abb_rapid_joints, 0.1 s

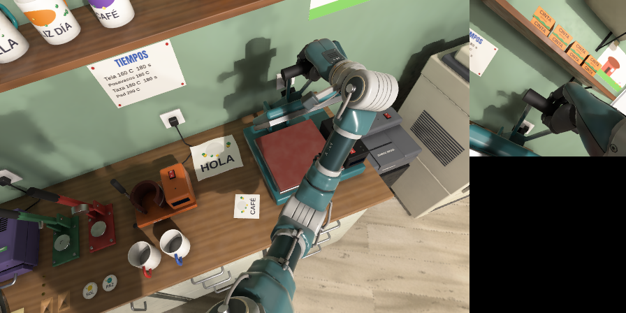R joints 39 35 41 98 -134 89 154, 539 -519 481, 59 1 -81, 81 -1 59, 0, tips 15 38 123, 22 52 124, 4 48 121, -12 52 120, -28 63 109. Torso joints 842. Camera 79 -231 951, 52 -7 -85, -33 -94 -12
MoveAbsJ [38.6,34.7,40.7,98.2,-133.6,88.9,153.8], vmax, fine, tool0;
g_MoveTo 0.0;
Set_thumb [14.6,38.4,122.7];
Set_index [22.4,52.2,123.7];
Set_middle [4.3,47.6,121.4];
Set_ring [-12.4,51.6,120.0];
Set_little [-27.5,63.3,108.7];
Set_torso [842.4];

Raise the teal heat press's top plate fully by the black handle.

MoveAbsJ [45.4,37.1,31.9,91.7,-137.0,88.4,156.5], vmax, fine, tool0;
Set_thumb [19.0,68.6,108.9];
Set_index [20.0,38.6,117.7];
Set_middle [4.3,46.8,121.0];
Set_ring [-11.7,51.4,119.8];
Set_little [-27.2,62.2,108.4];
